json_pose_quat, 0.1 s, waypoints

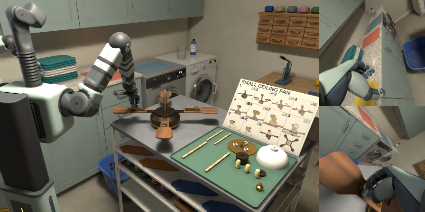R 490 -255 116, 1 0 -100, 99 12 1, 18, tips 12 21 104, 18 52 105, 3 52 106, -10 47 102. L 426 331 282, 0 0 -100, -99 -17 0, 48, tips 13 -9 104, 17 -70 106, 4 -70 105, -10 -71 103. Base. Camera -704 -768 712, 87 26 -42, 28 -96 -1
{"right": {"position": [0.490, -0.255, 0.116], "rotation": [0.005, 0.662, 0.750, 0.003], "gripper": 0.018, "thumb": [0.012, 0.021, 0.104], "index": [0.018, 0.052, 0.105], "middle": [0.003, 0.052, 0.106], "ring": [-0.010, 0.047, 0.102]}, "left": {"position": [0.426, 0.331, 0.282], "rotation": [0.001, -0.764, 0.645, -0.001], "gripper": 0.048, "thumb": [0.013, -0.009, 0.104], "index": [0.017, -0.070, 0.106], "middle": [0.004, -0.070, 0.105], "ring": [-0.010, -0.071, 0.103]}, "base": [0.000, 0.000, 0.000]}

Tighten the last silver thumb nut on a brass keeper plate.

{"right": {"rotation": [0.002, 0.656, 0.755, 0.001], "gripper": 0.019, "thumb": [0.013, 0.021, 0.104], "index": [0.018, 0.053, 0.105], "middle": [0.003, 0.054, 0.106], "ring": [-0.010, 0.048, 0.102]}, "left": {"position": [0.426, 0.330, 0.282], "rotation": [-0.001, -0.767, 0.641, -0.003], "thumb": [0.013, -0.008, 0.104], "index": [0.018, -0.070, 0.105], "middle": [0.003, -0.070, 0.106]}}
